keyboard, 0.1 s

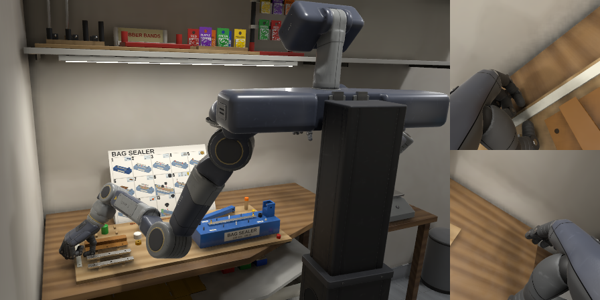R 316 295 1438, 0 100 0, -30 0 95, 96, tips 15 -12 123, 21 106 124, 4 106 125, -13 107 122, -28 104 102. L -444 644 1060, 0 100 -1, 92 0 40, 12, tips 18 -28 107, 18 -66 108, 6 -43 74, -10 -41 66, -22 -39 59. Base. Camera 657, 1 25 97, 100 -3 0

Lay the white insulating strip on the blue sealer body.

L> f2
